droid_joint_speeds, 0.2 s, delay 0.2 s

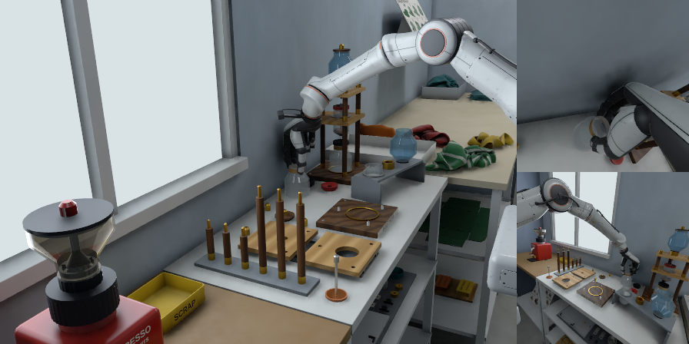R joints 18 51 67 -38 36 36, 824 -285 102, 1 0 -100, 74 -68 1, 47, tips 21 31 177, 33 100 178, 8 99 178, -14 57 94, -31 55 85. Torso joints 531. Base. Camera 121 1099 593, 50 -81 -31, -86 -51 -5

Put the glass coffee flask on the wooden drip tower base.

[-0.01, -0.30, 0.29, 0.00, 0.02, -0.01, 0.79, 0.000, 0.030, -0.006, 0.001, -0.012, 0.001, 0.000, -0.013, -0.004, 0.000, 0.000, -0.009, 0.003, 0.001, -0.008, 0.001, 0.000, 0.000, 0.00]
